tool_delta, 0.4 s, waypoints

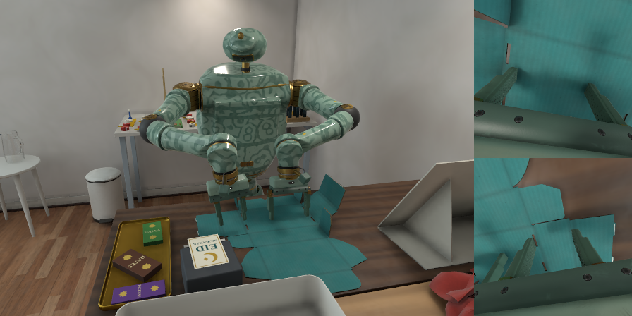R -14 466 780, 12 99 2, -97 12 -20, 58. L 164 502 864, 4 98 -18, -98 0 -20, 106. Base. Camera 518, 0 34 94, 100 0 0

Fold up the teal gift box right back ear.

R539507525494500500500 L497500514500499500501 B500500500
